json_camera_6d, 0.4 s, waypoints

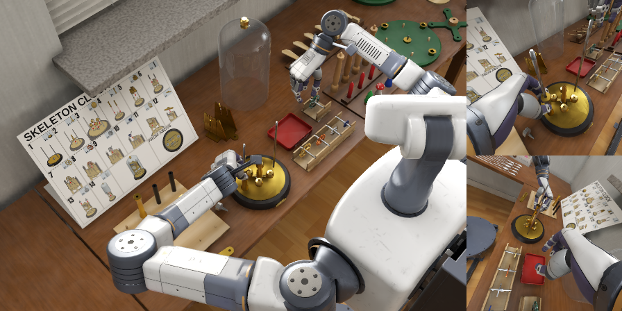R 215 -174 1501, 11 70 70, -87 41 -28, 18, tips 15 24 124, 15 70 125, 7 43 74, -10 40 66, -21 39 59. L 28 48 1452, 43 37 82, 34 78 -52, 8, tips 14 -34 125, 24 -57 126, 6 -57 126, -10 -43 56, -22 -42 51. Base. Camera 1322, -2 -59 -81
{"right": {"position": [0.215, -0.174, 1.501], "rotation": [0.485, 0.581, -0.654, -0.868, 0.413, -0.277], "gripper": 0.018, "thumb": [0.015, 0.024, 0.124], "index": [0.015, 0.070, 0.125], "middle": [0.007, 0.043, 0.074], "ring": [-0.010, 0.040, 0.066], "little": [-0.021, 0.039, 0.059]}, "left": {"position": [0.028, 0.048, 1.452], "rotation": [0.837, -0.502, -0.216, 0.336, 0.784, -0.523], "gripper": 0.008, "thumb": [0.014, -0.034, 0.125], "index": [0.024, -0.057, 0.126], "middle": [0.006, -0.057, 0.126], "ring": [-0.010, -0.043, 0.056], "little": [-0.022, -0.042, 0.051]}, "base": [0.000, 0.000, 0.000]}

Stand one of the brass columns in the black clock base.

{"right": {"position": [0.215, -0.174, 1.501], "rotation": [0.485, 0.581, -0.653, -0.868, 0.413, -0.277], "gripper": 0.018, "thumb": [0.015, 0.024, 0.124], "index": [0.015, 0.069, 0.125], "middle": [0.007, 0.043, 0.074], "ring": [-0.010, 0.040, 0.066], "little": [-0.021, 0.039, 0.059]}, "left": {"position": [0.028, 0.048, 1.453], "rotation": [0.843, -0.495, -0.210, 0.333, 0.787, -0.519], "gripper": 0.007, "thumb": [0.015, -0.033, 0.125], "index": [0.024, -0.058, 0.126], "middle": [0.006, -0.057, 0.126], "ring": [-0.010, -0.042, 0.056], "little": [-0.021, -0.041, 0.052]}, "base": [0.000, 0.000, -0.001]}
